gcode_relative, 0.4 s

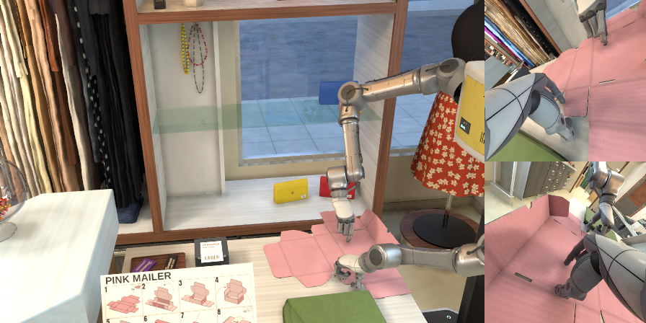R 482 -136 16, 0 2 -100, 4 100 2, 29, tips 13 19 134, 16 81 134, 7 47 78, -11 44 70. L 562 116 7, 7 -10 -99, -58 81 -12, 20, tips 16 -26 122, 18 -76 123, 7 -47 80, -11 -43 71. Base. Camera 1057 1336 1118, -11 -89 -45, -99 13 -3

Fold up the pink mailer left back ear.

T1 G91 G1 X0.0 Y0.0 Z0.0 A0.0 B0.0 C0.0 S14.0
T2 G91 G1 X0.6 Y-13.9 Z-3.4 A0.0 B0.0 C0.0 S19.8
